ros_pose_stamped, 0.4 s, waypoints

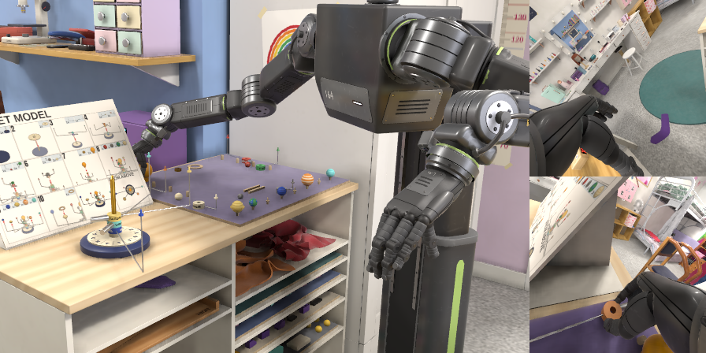R 441 -624 32, 7 25 -97, 96 -28 0, 14, tips 13 20 104, 13 57 105, 6 36 56, -8 33 51, -17 33 46. L 287 470 217, 0 0 -100, -99 -17 0, 81, tips 13 10 103, 18 -89 104, 3 -90 105, -11 -90 102, -24 -88 86. Base. Camera 725 1076 525, -36 -89 -27, -93 37 2
right_pose: {position: {x: 0.4414, y: -0.6239, z: 0.0317}, orientation: {x: -0.793, y: -0.596, z: -0.103, w: 0.080}}
right_gripper: {position: 0.0135}
right_thumb: {thumb_x: 0.0125, thumb_y: 0.0204, thumb_z: 0.1043}
right_index: {index_x: 0.0128, index_y: 0.0566, index_z: 0.1053}
right_middle: {middle_x: 0.0057, middle_y: 0.0364, middle_z: 0.0558}
right_ring: {ring_x: -0.0078, ring_y: 0.0334, ring_z: 0.0505}
right_little: {little_x: -0.0175, little_y: 0.0328, little_z: 0.0457}
left_pose: {position: {x: 0.2872, y: 0.4696, z: 0.2168}, orientation: {x: -0.765, y: 0.643, z: 0.000, w: 0.002}}
left_gripper: {position: 0.0806}
left_thumb: {thumb_x: 0.0127, thumb_y: 0.0103, thumb_z: 0.1033}
left_index: {index_x: 0.0177, index_y: -0.0891, index_z: 0.1042}
left_middle: {middle_x: 0.0033, middle_y: -0.0896, middle_z: 0.1052}
left_ring: {ring_x: -0.0105, ring_y: -0.0901, ring_z: 0.1021}
left_little: {little_x: -0.0237, little_y: -0.0879, little_z: 0.0857}
base: {forward: 0.0000, left: 0.0000, turn_left: 0.000}

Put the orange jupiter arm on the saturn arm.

right_pose: {position: {x: 0.3840, y: -0.5672, z: 0.0762}, orientation: {x: -0.783, y: -0.608, z: -0.106, w: 0.082}}
right_gripper: {position: 0.0004}
right_thumb: {thumb_x: 0.0143, thumb_y: 0.0365, thumb_z: 0.1001}
right_index: {index_x: 0.0154, index_y: 0.0412, index_z: 0.1010}
right_middle: {middle_x: 0.0057, middle_y: 0.0374, middle_z: 0.0533}
right_ring: {ring_x: -0.0083, ring_y: 0.0343, ring_z: 0.0474}
right_little: {little_x: -0.0177, little_y: 0.0338, little_z: 0.0436}
left_pose: {position: {x: 0.2864, y: 0.4695, z: 0.2171}, orientation: {x: -0.765, y: 0.643, z: 0.000, w: 0.002}}
base: {forward: 0.0001, left: 0.0000, turn_left: 0.000}
